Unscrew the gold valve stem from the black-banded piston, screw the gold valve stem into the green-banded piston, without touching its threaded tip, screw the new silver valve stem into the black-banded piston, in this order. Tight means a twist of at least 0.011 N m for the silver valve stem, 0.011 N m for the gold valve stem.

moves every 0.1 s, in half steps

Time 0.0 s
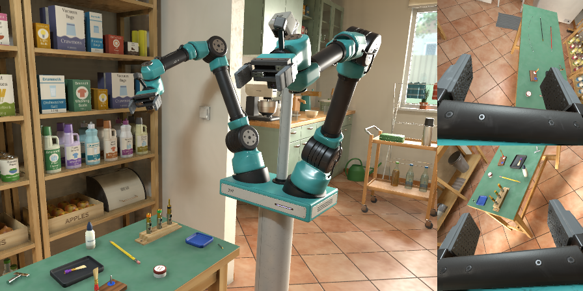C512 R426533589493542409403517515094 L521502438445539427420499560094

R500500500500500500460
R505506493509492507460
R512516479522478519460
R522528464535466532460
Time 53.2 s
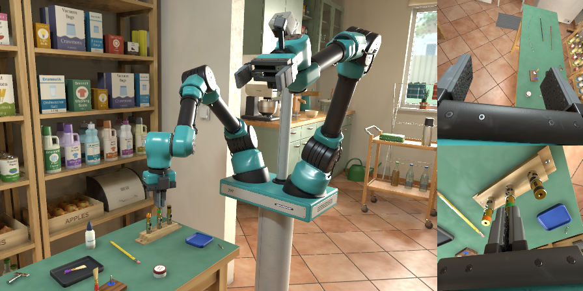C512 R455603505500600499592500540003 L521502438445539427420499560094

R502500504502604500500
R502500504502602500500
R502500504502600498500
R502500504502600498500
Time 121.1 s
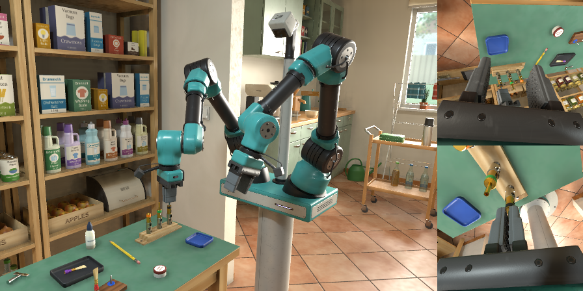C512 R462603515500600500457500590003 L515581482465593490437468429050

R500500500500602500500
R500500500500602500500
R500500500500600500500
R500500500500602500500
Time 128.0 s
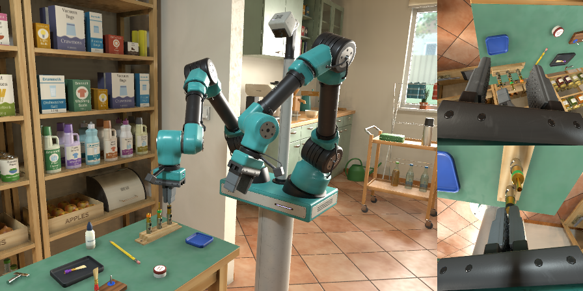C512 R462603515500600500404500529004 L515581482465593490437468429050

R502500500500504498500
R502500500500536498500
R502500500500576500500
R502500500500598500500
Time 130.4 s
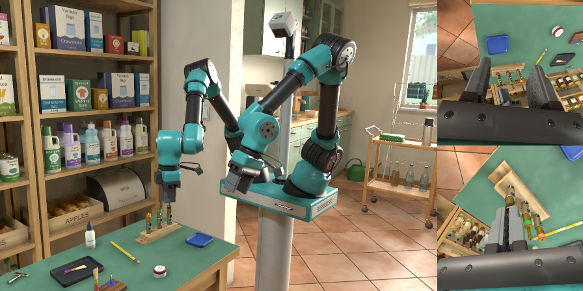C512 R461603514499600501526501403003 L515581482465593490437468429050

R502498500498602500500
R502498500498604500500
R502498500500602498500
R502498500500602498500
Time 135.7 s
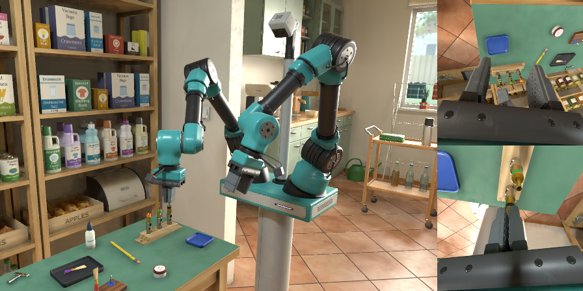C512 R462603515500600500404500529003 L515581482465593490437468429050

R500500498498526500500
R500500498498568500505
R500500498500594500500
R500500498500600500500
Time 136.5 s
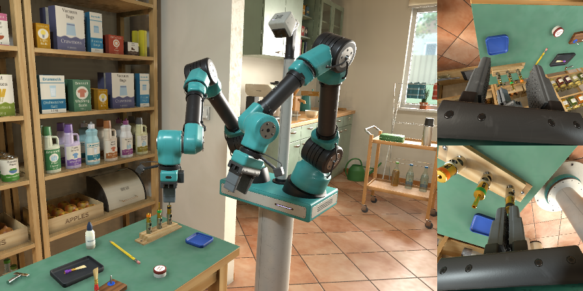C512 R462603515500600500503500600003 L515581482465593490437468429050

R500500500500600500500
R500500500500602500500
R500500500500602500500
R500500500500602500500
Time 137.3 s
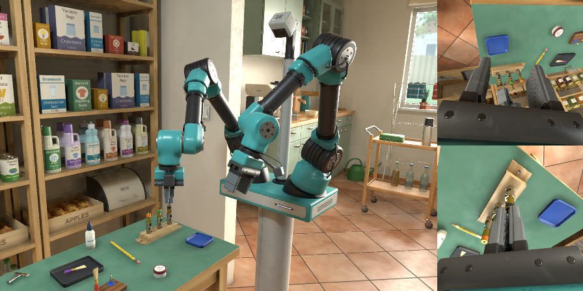C512 R462603514499600500600501499004 L515581482465593490437468429050

R502500502500602500500
R502500502500602500500
R502500502500602498500
R502500502500602498500
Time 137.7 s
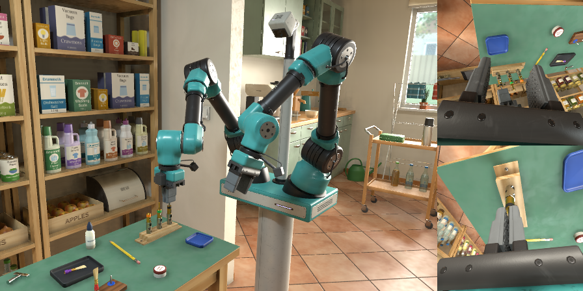C512 R461603514500600500570500429004 L515581482465593490437468429050

R502500502502600500500
R502500500502602500500
R502500500500604500500
R500500500498602500500
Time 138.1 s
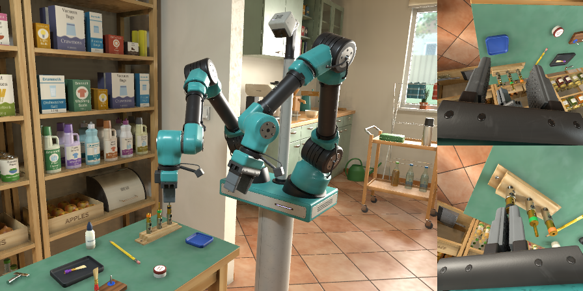C512 R462603515500600501509501400004 L515581482465593490437468429050

R500500500500600500500
R500500500500602500500
R500500500500602500500
R500500502500602500500
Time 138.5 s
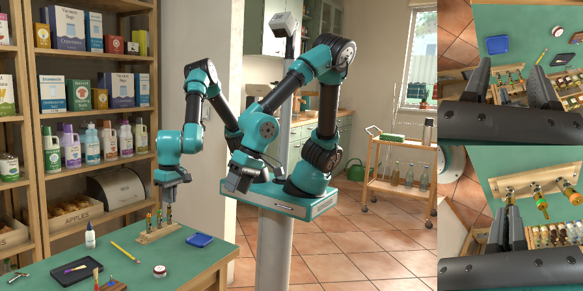C512 R462603514500600500431500428004 L515581482465593490437468429050

R500500502500602500500
R502500500500590500500
R502500500500548500500
hold
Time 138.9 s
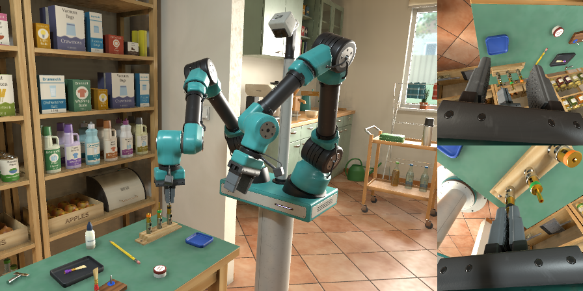C512 R462603514500600499404500472003 L515581482465593490437468429050

hold
R502500500502500500518
hold
hold
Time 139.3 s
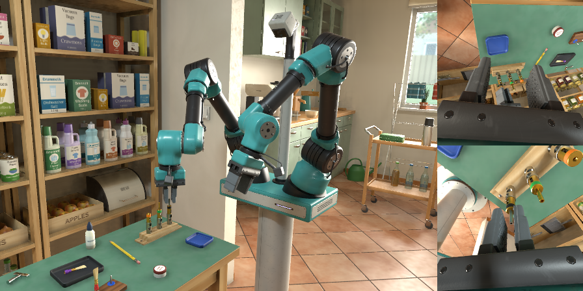C512 R462603514500600500404500472018 L515581482465593490437468429050

hold
R500498500500500498518
R500478500
R500450502500498500540
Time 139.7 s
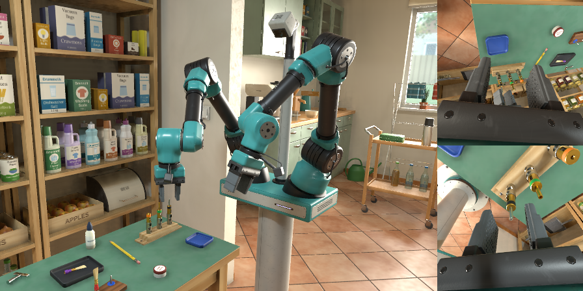C512 R462602515501600500404501472039 L515581482465593490437468429050

R508426519493482507540
R519414542484460514540
R527412562478444520536
R534418570475436523500
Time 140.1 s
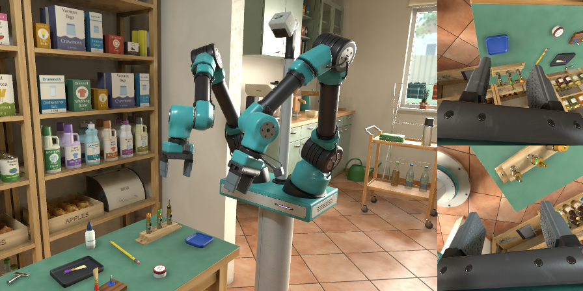C512 R466582525491599486419484444080 L515581482465593490437468429050

R531436562477444522500
R525452547482456516500
R511476525491474507500
R505492511
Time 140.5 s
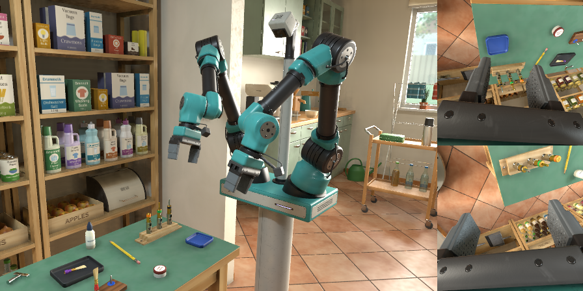C512 R471573533487595472440470426093 L515581482465593490437468429050

R500500500
hold
hold
R500500500
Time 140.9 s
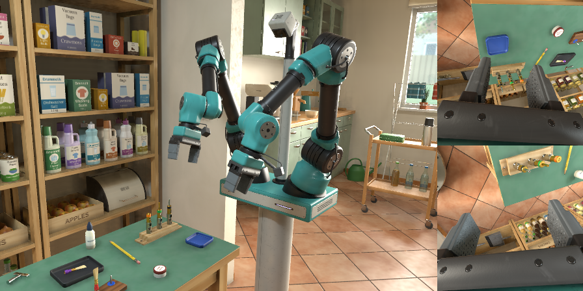C512 R471573533487595472439470426093 L515581482465593490437468429050

hold
hold
hold
hold
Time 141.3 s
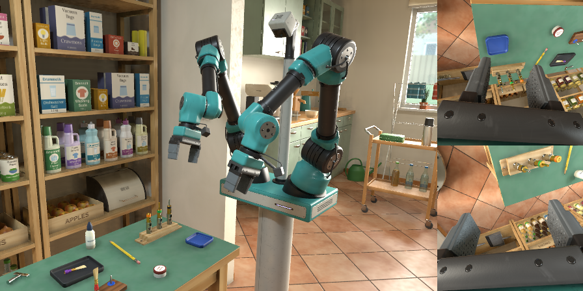C512 R471573533487595472439470426093 L515581482465593490437468429050

hold
hold
hold
hold
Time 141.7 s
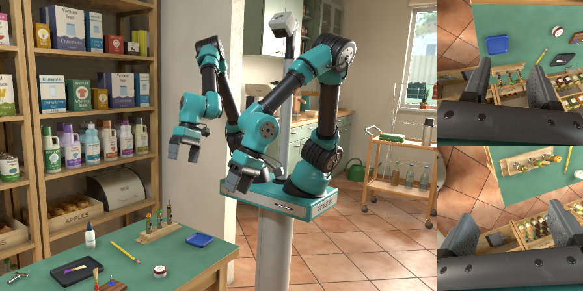C512 R471573533487595472439470426093 L515581482465593490437468429050

done
